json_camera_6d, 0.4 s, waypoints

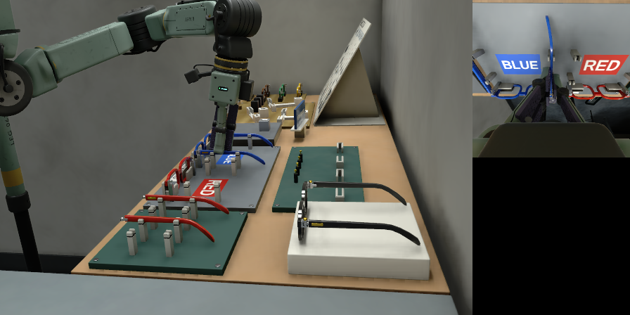R -32 -26 955, -14 93 34, -20 31 -93, 3. Camera 1119, -7 -95 -30
{"arm": {"position": [-0.032, -0.026, 0.955], "rotation": [0.970, 0.195, -0.147, -0.203, 0.310, -0.929], "gripper": 0.003}}

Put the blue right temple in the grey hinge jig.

{"arm": {"position": [-0.032, -0.025, 0.955], "rotation": [0.970, 0.195, -0.147, -0.203, 0.310, -0.929], "gripper": 0.016}}
